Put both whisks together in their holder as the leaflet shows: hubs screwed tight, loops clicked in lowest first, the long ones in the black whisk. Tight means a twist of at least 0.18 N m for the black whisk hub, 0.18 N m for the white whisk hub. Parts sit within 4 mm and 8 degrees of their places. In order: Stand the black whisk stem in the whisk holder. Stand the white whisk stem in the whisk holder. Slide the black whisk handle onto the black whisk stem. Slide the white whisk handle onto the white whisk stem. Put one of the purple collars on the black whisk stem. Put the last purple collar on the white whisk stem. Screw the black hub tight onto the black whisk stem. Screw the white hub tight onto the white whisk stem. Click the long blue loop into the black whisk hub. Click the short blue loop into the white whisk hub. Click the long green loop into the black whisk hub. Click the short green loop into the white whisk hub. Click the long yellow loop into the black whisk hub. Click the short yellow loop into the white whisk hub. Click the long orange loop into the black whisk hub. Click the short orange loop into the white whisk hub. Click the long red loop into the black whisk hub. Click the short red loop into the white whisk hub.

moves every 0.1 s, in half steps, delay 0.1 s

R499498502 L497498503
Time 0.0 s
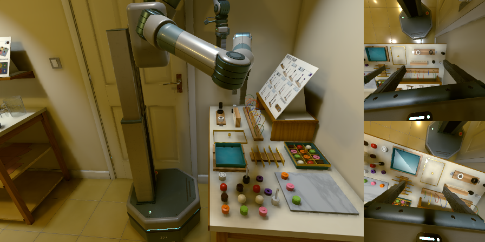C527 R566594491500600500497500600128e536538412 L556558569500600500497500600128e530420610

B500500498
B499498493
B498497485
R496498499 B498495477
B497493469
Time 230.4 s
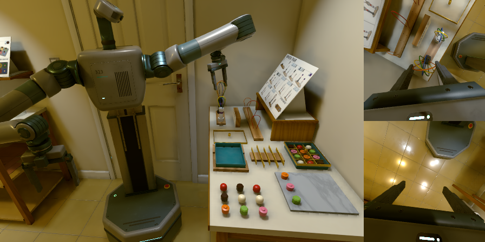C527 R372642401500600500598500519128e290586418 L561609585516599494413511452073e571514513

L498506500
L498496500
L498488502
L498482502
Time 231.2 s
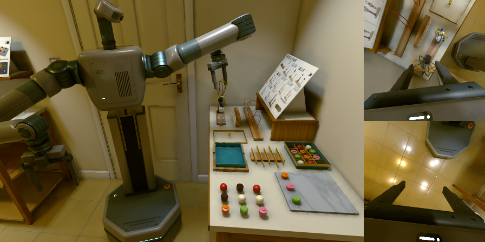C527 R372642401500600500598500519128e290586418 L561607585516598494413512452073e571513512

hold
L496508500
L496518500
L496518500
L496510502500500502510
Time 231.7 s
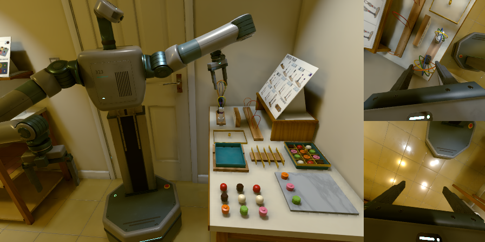C527 R372642401500600500598500519128e290586418 L561609585517598494413512452073e571514512

L496504502500500502509
hold
hold
L498494502
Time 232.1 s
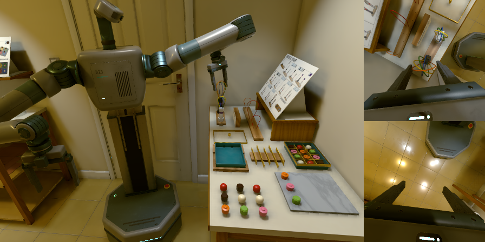C527 R372642401500600500598500519128e290586418 L561610585516599494413511452082e571514513

L494474502
L490450503
L485416507
L487394509498502500500
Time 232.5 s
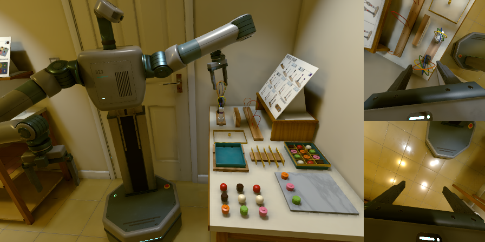C527 R372642401500600500598500519128e290586418 L561607585516599494413511452082e571513512

L517396511500510502500
L553418514502520504480
L589456518503532508500
L611488521503538508500
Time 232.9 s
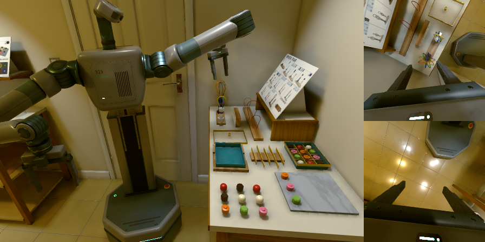C527 R372642401500600500598500519128e290586418 L563590586514599494411510456074e569509509

L621518524505540508500
L619538524506540506500
L609562521506538506500
L597580519506534504500
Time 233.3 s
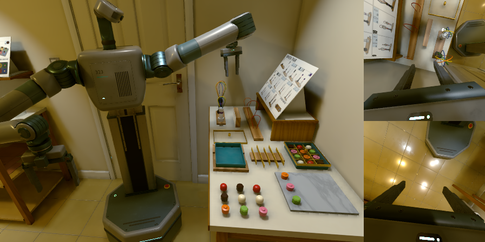C527 R372642401500600500598500519128e290586418 L583591590507600494403505478062e570513511

L585594518506530502500
L579602517506526502500
L575608515504524502500
L571610515504524500500e513548541
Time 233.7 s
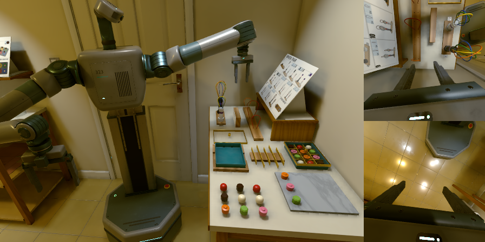C527 R372642401500600500598500519128e290586418 L599606593502600496400502498062e574521516

L559616514504520500500
L545618511504516498500
L526612506
L510596503502504498500
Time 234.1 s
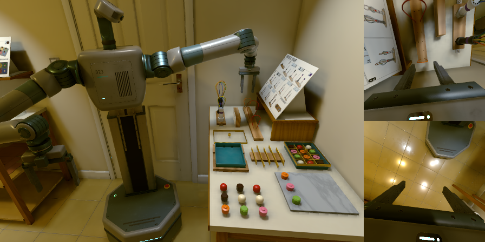C527 R372642401500600500598500519128e290586418 L610626595499600498401500510062e576531524

L502576502
L498558502
L498534502
hold
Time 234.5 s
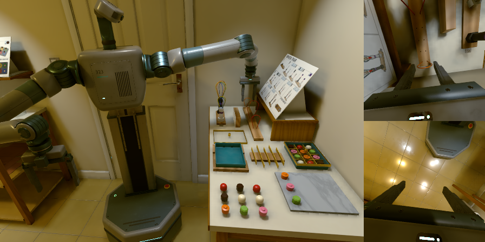C527 R372642401500600500598500519128e290586418 L612641595500600499401500512062e577537528

L498502500
hold
hold
L498498502500500500460
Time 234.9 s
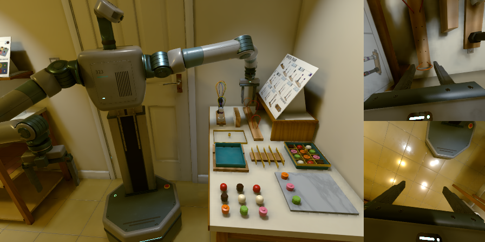C527 R372642401500600500598500519128e290586418 L612643595500600499401500512062e577537528

L498498502500500500460
L498498502500500500460
L498498502500500500490
L498498502500500500490
L498498502500500500490
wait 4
L498476500
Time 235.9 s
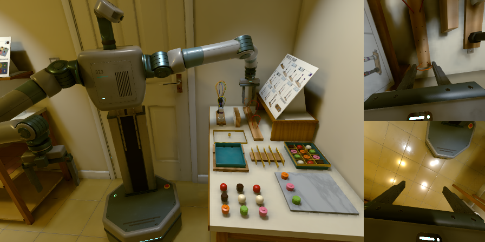C527 R372642401500600500598500519128e290586418 L612643595500600499401500512052e577537528

L498450500
L498414500
L494392500e494458472
L484378493498496500500e490448463
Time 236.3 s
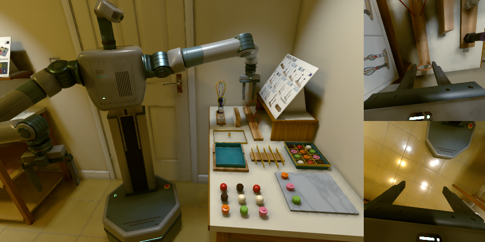C527 R372642401500600500598500519128e290586418 L612634595500600500401500512052e577535526

L471380482498490500500e489442457
L452390469498484500500
L435402456498478502500
L423410447498474502500
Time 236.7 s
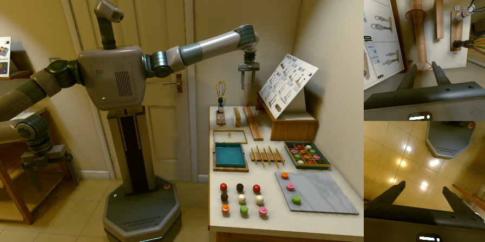C527 R372642401500600500598500519128e290586418 L606614591501600499400501506052e575525518

L418416442496472502500
L416416442496472502500
L414420442496470502500
L412432438496470502500e465452427
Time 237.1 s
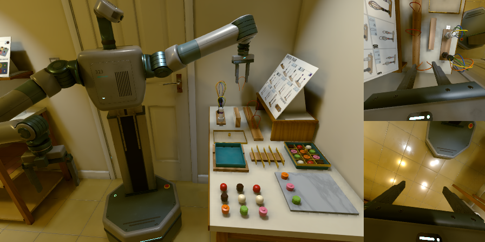C527 R372642401500600500598500519128e290586418 L593599581502600498401501489052e570514505

L406452434496468502500e463458427
L401478429496466502500
L397502429496464502500
L397518427496464502500
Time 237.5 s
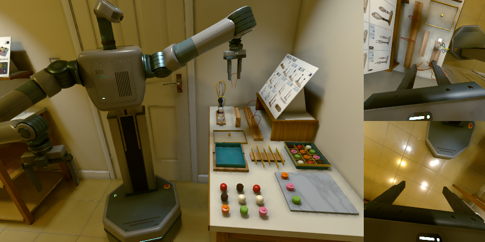C527 R372642401500600500598500519128e290586418 L577591569503600496405502470052e564507492

L399524429496464502500
L412522438496470502500
L431516453496476502500
L458510473
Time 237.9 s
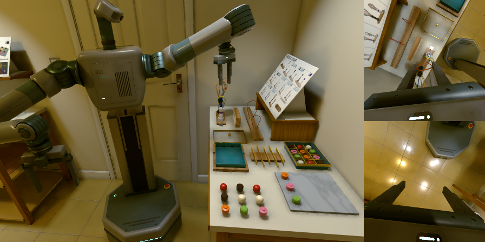C527 R372642401500600500598500519128e290586418 L561595557504600495413501451052e559505481

hold
hold
hold
hold
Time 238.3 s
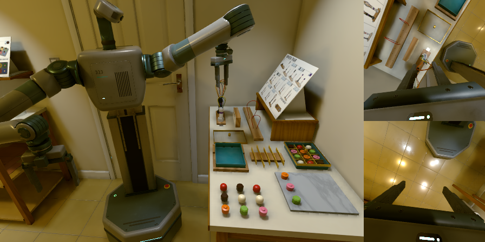C527 R372642401500600500598500519128e290586418 L557596555503600494415500448052e558505478

L498524502500498500500
L498550502
L498582502502498498500
L498596502
